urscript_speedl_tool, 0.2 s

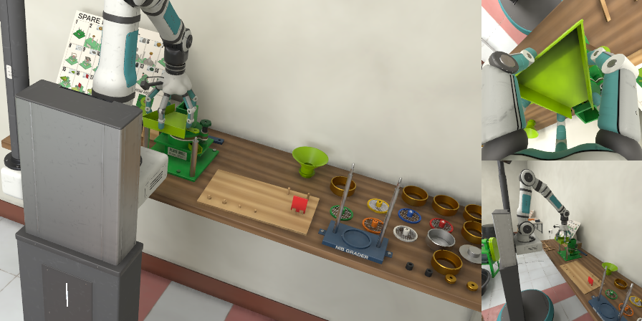R -95 911 1660, 1 100 0, 35 0 94, 116, tips 0 -72 146, 63 -20 147, 38 50 147, -39 51 147, -64 -19 147. Base. Camera 1119, 7 53 84, 99 -13 0

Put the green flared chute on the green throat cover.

speedl(in_tool([0.010, -0.008, 0.054, 0.00, 0.00, 0.00]), a=5)
rq_move(92)
set_thumb([0.000, 0.000, 0.000])
set_index([0.000, 0.000, 0.000])
set_middle([0.000, 0.000, 0.000])
set_ring([0.000, 0.000, 0.000])
set_little([0.000, 0.000, 0.000])
set_base([0.000, 0.000, 0.00])
